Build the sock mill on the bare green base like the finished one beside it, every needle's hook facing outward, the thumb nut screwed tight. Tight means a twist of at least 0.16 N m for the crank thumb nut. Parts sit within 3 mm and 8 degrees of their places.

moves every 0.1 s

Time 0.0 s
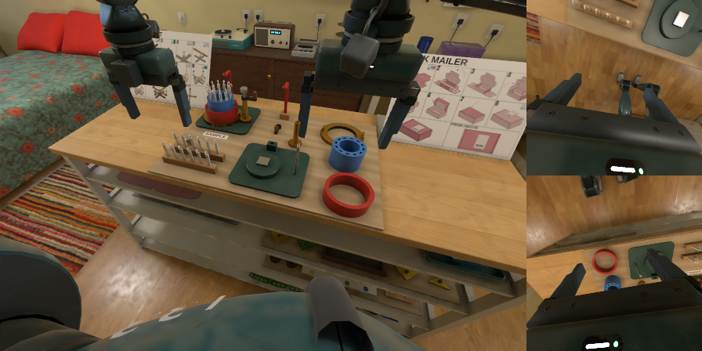C546 R530552321500600500403499524110e593511281 L446562350500600500597500476110e398498293 E514545

hold
B504501503
B514503510
B528507519
B541510527
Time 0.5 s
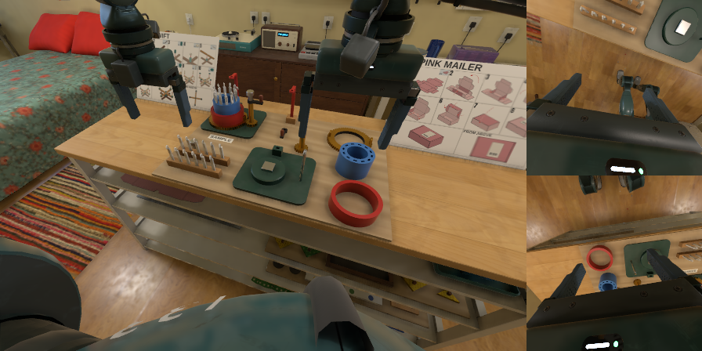C545 R530552321499600501403499524110e592511282 L446562350500600501597501476110e398498294 E514545

B551513534
B558515539
B561516542
B559516541
B554514538
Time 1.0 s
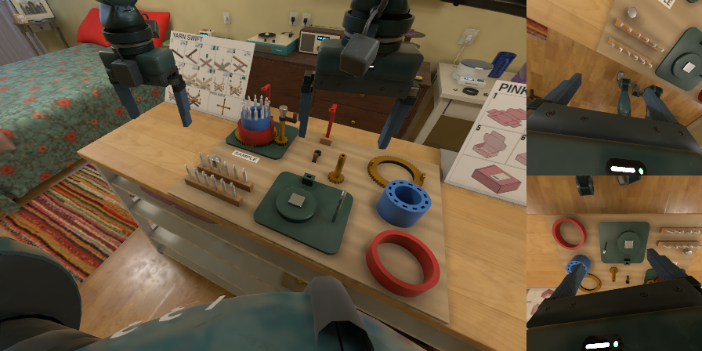C546 R530552321500600500403500524110e593511277 L445562350500600500597500476110e399497291 E514545

B547512533
B537509526
B524506516
hold
hold
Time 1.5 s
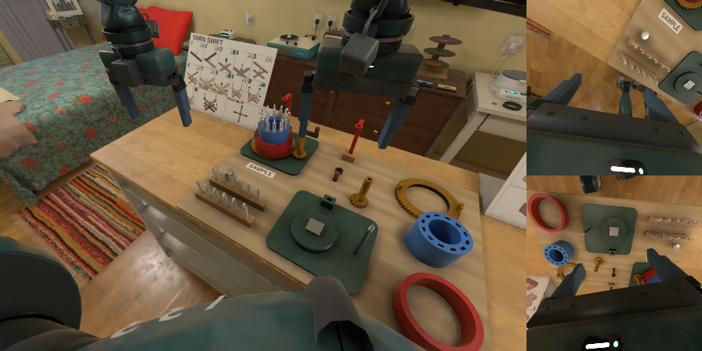C546 R530552321500600500403500524110e593510281 L446562350500600500597500476110e398498293 E514545

hold
B501500501 E491499
E469497
E441494
E424492
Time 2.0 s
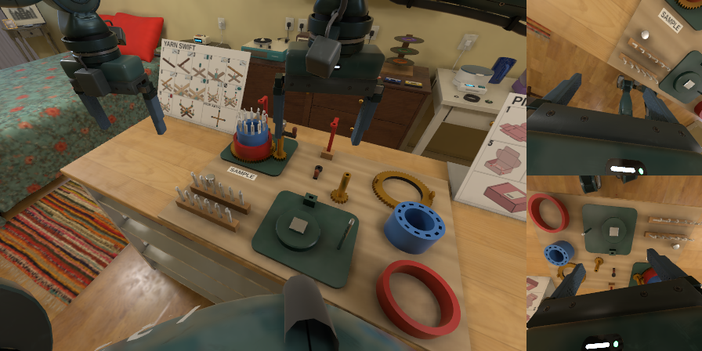C545 R516553324500600500401499510110e584511294 L429562341500600500600500490110e390498278 E506544

E430492
E454494
hold
hold
hold
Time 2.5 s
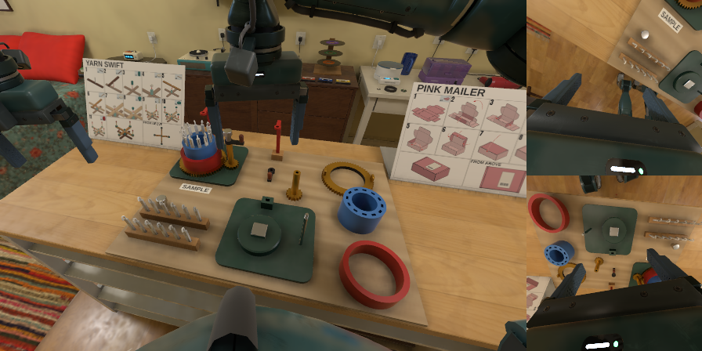C543 R496553325499600500401499490110e569511310 L407563324500600500599500511110e382498254 E494543

hold
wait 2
R504495504500501500460
R509492510500501500460
R517501519500502500460
R524515526500503500460
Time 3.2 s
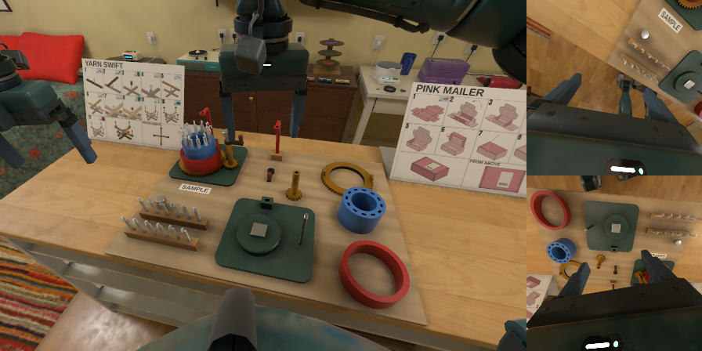C543 R500552329499600500400499491087e571512309 L407563324500600500599500511110e382498254 E494543

R529528532500504500460
R531535534500504500460
R532538535500505499460
R532538535500506499466
R532539535500506500500
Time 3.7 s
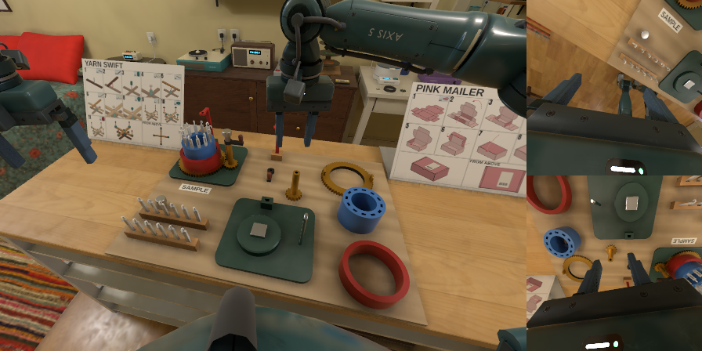C543 R516569347500600500400500500042e581523310 L407563324500600500599500511110e382498254 E494543

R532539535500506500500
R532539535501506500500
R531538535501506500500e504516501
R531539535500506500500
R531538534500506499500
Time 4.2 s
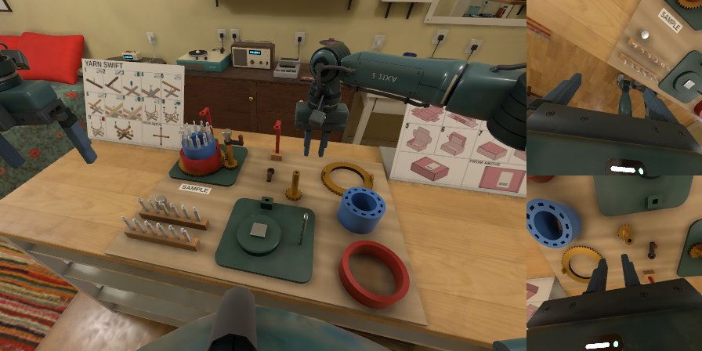C543 R533590366499600499401499511026e584533311 L407563324500600500599500511110e382498254 E494543

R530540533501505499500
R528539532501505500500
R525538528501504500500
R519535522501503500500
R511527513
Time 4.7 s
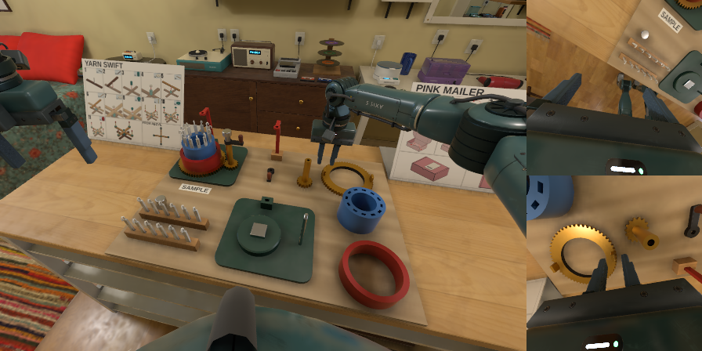C543 R547610381500600500402500520026e578545313 L407563324500600500599500511110e382498254 E494543

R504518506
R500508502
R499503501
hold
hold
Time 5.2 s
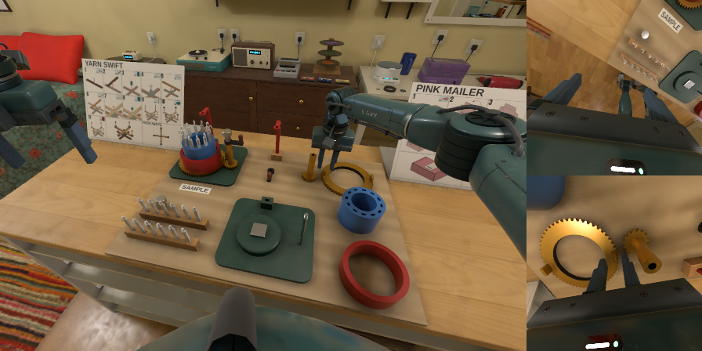C543 R548615383500600500402500520026e575548314 L407563324500600500599500511110e382498254 E494543

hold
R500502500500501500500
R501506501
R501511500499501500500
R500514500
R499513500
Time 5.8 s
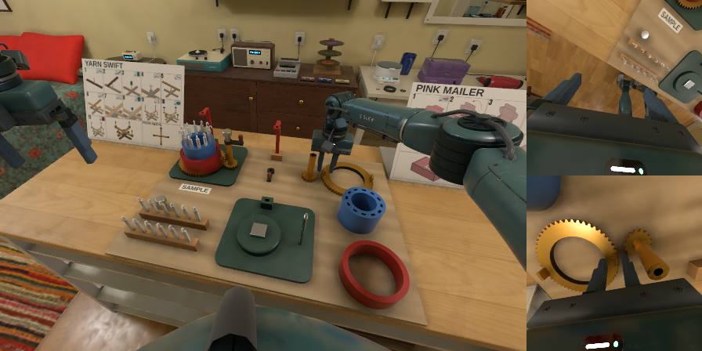C543 R549619383500600499402500522026e574550314 L407563324500600500599500511110e382498254 E494543

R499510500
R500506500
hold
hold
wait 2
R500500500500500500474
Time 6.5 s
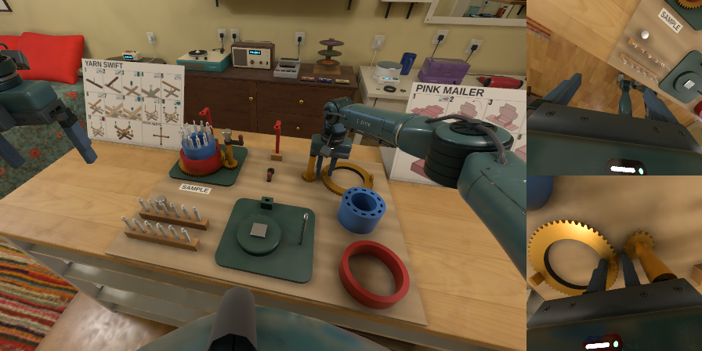C543 R548622383500600499402500521026e573551314 L407563324500600500599500511110e382498254 E494543

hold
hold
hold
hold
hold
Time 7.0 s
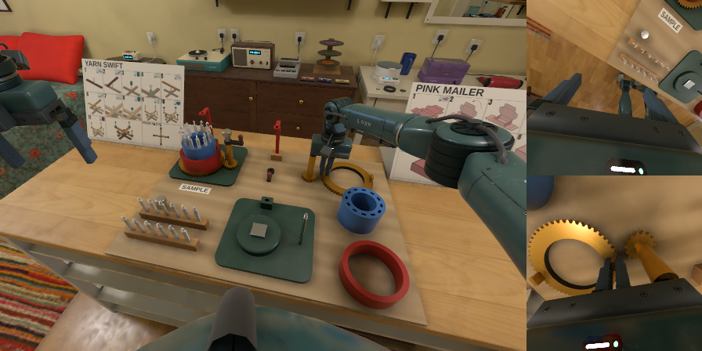C543 R549622383500600499402500521007e573551314 L407563324500600500599500511110e382498254 E494543

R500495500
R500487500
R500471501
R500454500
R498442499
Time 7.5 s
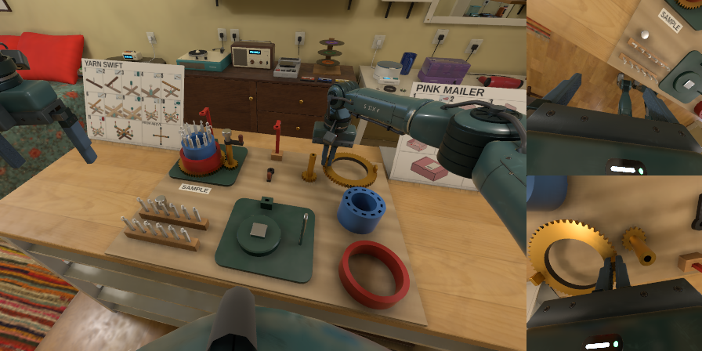C543 R548609383499600500402499521007e576546314 L407563324500600500599500511110e382498254 E494543

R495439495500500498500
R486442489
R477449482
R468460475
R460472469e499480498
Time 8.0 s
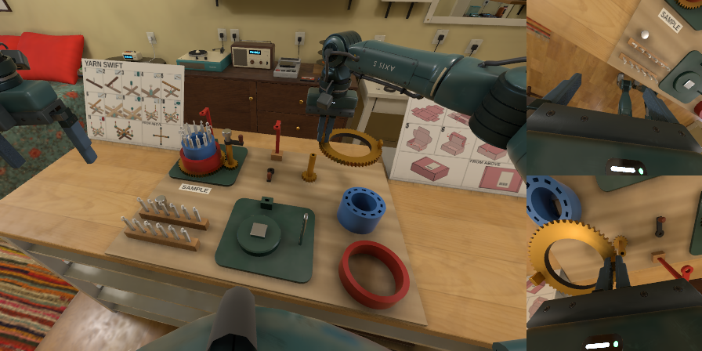C543 R537584374500600500402500522007e580533312 L407563324500600500599500511110e382498254 E494543

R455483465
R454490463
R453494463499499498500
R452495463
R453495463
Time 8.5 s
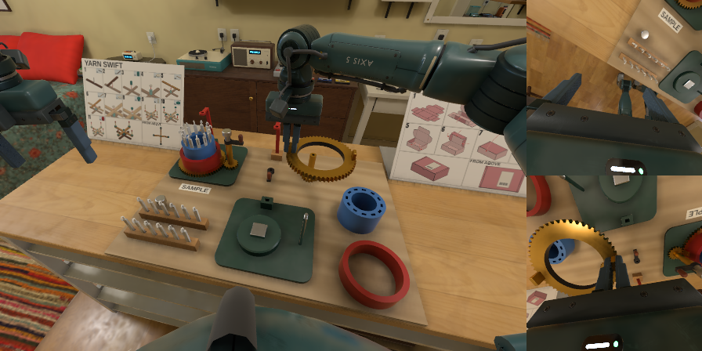C543 R513580355501600499402501521007e575527313 L407563324500600500599500511110e382498254 E494543

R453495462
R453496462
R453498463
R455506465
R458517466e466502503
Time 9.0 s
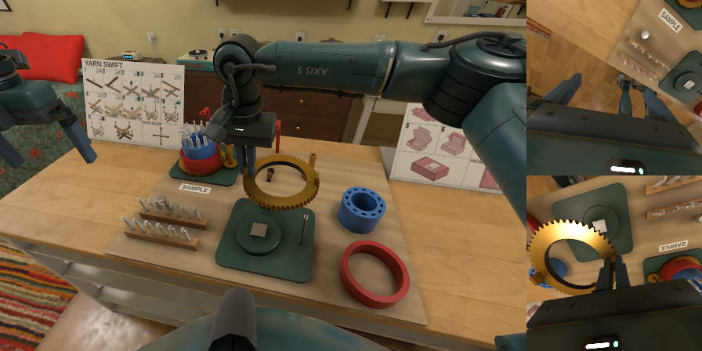C543 R488581336501600499402501521007e562526315 L407563324500600500599500511110e382498254 E494543

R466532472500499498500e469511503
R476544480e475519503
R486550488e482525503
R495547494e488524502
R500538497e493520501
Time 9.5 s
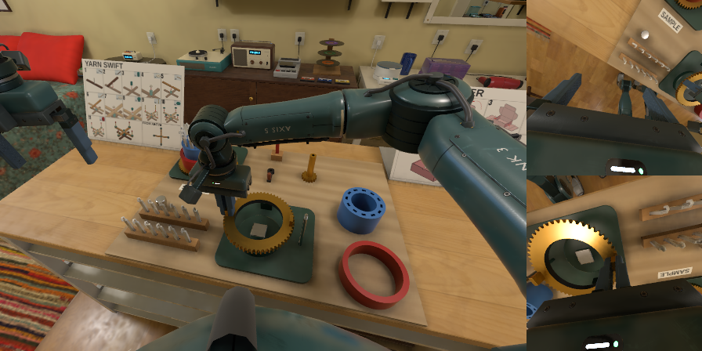C543 R479605328501600500402501520007e551536316 L407563324500600500599500511110e382498254 E494543

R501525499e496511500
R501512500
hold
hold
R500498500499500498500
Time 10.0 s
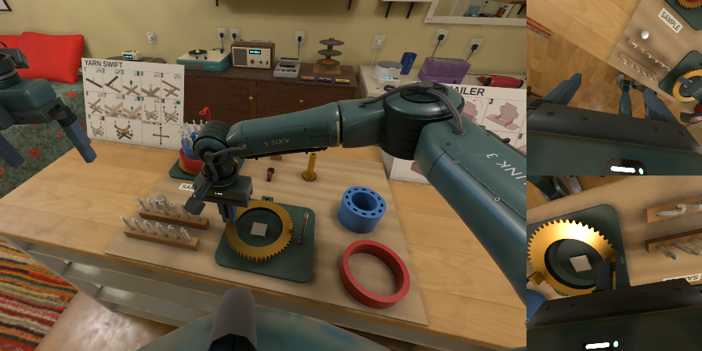C543 R479610328501600500402501520007e551539317 L407562324500600500599500511110e382498254 E494543

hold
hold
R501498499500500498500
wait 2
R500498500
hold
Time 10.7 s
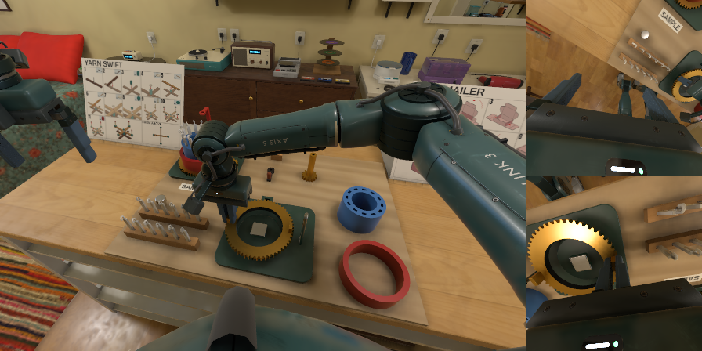C543 R479610329502600499402502520007e550539316 L407563324500600500599500511110e382498254 E494543

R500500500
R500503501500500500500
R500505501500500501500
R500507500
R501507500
